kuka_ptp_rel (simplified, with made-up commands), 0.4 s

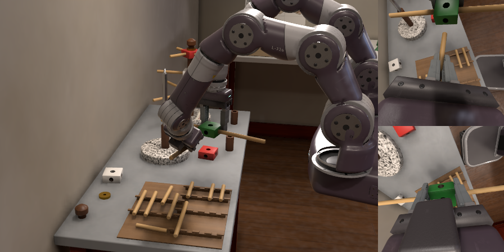R joints -12 31 21 89 0 40 107, 479 -101 187, 0 0 -100, -100 10 0, 57. L joints 4 27 42 81 69 51 17, 492 58 186, 14 -72 -68, -95 10 -30, 11. Torso joints 729. Base. Camera -26 1217 763, 38 -84 -38, -91 -41 1

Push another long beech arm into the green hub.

R: GRIP(47.0)
L: PTP_REL {A1 -1.91, A2 -0.57, A3 0.35, A4 0.22, A5 1.56, A6 -0.86, A7 -0.03}
L: GRIP(0.0)
